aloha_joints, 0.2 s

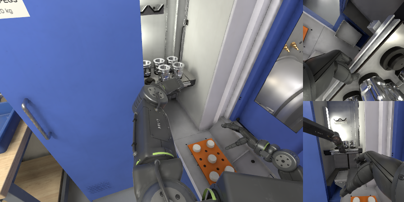R joints -2 13 -14 124 48 -47 18, 457 -23 928, 16 81 -56, 92 9 39, 81, tips 13 -10 103, 18 89 104, 3 90 105, -11 90 102, -24 88 86. L joints 90 20 -119 47 -112 40 65, 787 269 939, 95 27 -15, 14 4 99, 7, tips 13 -25 104, 18 -45 105, 7 -44 104, -10 -52 102, -23 -54 92. Torso joints 710. Base. Camera 5 220 1478, 75 14 -64, 17 -99 -2
[1.573, 0.355, -2.078, 0.812, -1.951, 0.694, 1.127, 0.09, 0.013, -0.025, 0.104, 0.018, -0.045, 0.105, 0.007, -0.044, 0.104, -0.010, -0.052, 0.102, -0.023, -0.054, 0.092, -0.039, 0.228, -0.238, 2.172, 0.833, -0.824, 0.316, 1.00, 0.013, -0.010, 0.103, 0.018, 0.089, 0.104, 0.003, 0.090, 0.105, -0.011, 0.090, 0.102, -0.024, 0.088, 0.086, 0.710, 0.000, 0.000, 0.000]

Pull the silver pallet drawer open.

[1.621, 0.409, -2.107, 0.983, -2.026, 0.738, 1.259, 0.00, 0.019, -0.066, 0.078, 0.015, -0.019, 0.090, 0.005, -0.033, 0.099, -0.010, -0.046, 0.099, -0.023, -0.051, 0.091, -0.046, 0.230, -0.237, 2.179, 0.834, -0.822, 0.314, 1.00, 0.013, -0.010, 0.103, 0.018, 0.089, 0.104, 0.003, 0.090, 0.105, -0.011, 0.090, 0.102, -0.024, 0.088, 0.086, 0.711, 0.000, 0.000, 0.000]
